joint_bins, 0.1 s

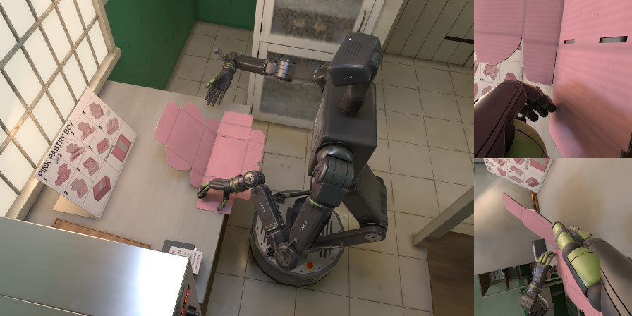R joints 47 35 -26 31 130 -107 32, 501 -282 943, -39 81 43, 57 58 -58, 30, tips 56 104 74, 27 144 97, 4 153 102, -18 145 97, -40 124 85. L joints 12 38 -43 126 -11 -80 13, 432 216 807, 32 53 -79, -89 46 -5, 68, tips 13 -5 124, 19 -87 125, 4 -88 126, -13 -89 122, -27 -87 110. Torso joints 401. Base. Camera 252 847 2075, 8 -56 -83, -98 -21 4

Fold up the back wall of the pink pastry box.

136 119 125 107 124 127 126 78 128 128 128 128 128 128 128 128 128 128 128 128 128 128 128 128 128 128 128 128 128 128 180 129 128 128 128 128 128 128 128 128 128 128 128 128 128 128 128 128 128 128
